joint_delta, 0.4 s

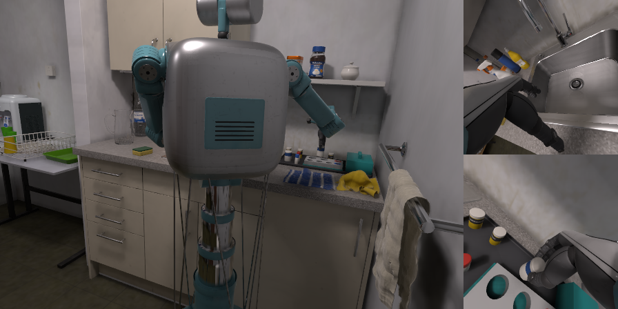R joints 4 50 23 75 37 -63 13, 399 -668 388, 0 1 -100, 79 -61 -1, 32, tips 15 22 125, 21 69 125, 4 69 126. L joints 33 -3 -55 106 -7 -105 53, 408 -39 436, 0 0 -100, -100 0 0, 96, tips 15 12 123, 21 -106 124, 4 -106 125. Torso joints 463. Base. Camera -947 229 706, 93 -27 -25, -26 -96 5

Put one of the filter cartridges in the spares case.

R353472610612518489503485t500511498i500494499m500495499 L500500500499500500500500 B500500500
